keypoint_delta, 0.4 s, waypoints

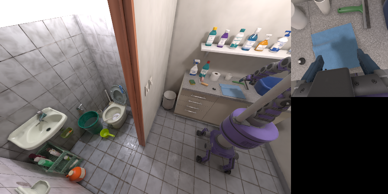R 1190 761 939, 17 87 46, 94 0 -35, 93. Base. Camera 1785, -2 73 69, 100 3 0

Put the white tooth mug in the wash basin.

R512567635490499494494500508 B500500500
